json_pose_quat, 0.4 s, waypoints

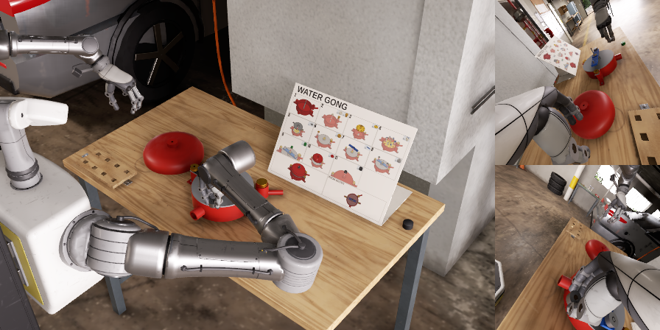R 508 -91 114, 0 -1 -100, 17 99 -1, 18, tips 15 31 134, 26 64 136, 6 66 136, -11 46 62. L 607 401 177, 0 0 -100, -49 87 0, 46, tips 13 -19 134, 26 -81 135, 7 -82 136, -11 -43 71. Base. Camera -378 -1061 1273, 57 54 -62, 66 -75 -3
{"right": {"position": [0.508, -0.091, 0.114], "rotation": [0.002, -0.085, -0.996, 0.004], "gripper": 0.018, "thumb": [0.015, 0.031, 0.134], "index": [0.026, 0.064, 0.136], "middle": [0.006, 0.066, 0.136], "ring": [-0.011, 0.046, 0.062]}, "left": {"position": [0.607, 0.401, 0.177], "rotation": [0.000, 0.252, -0.968, 0.001], "gripper": 0.046, "thumb": [0.013, -0.019, 0.134], "index": [0.026, -0.081, 0.135], "middle": [0.007, -0.082, 0.136], "ring": [-0.011, -0.043, 0.071]}, "base": [0.000, 0.000, 0.000]}

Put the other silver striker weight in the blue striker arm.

{"right": {"position": [0.570, 0.018, 0.130], "rotation": [0.000, -0.086, -0.996, 0.001], "gripper": 0.004, "thumb": [0.016, 0.041, 0.132], "index": [0.025, 0.059, 0.134], "middle": [0.006, 0.063, 0.134], "ring": [-0.011, 0.046, 0.061]}, "left": {"position": [0.607, 0.402, 0.176], "thumb": [0.014, -0.020, 0.134], "index": [0.026, -0.081, 0.136], "ring": [-0.011, -0.044, 0.070]}}
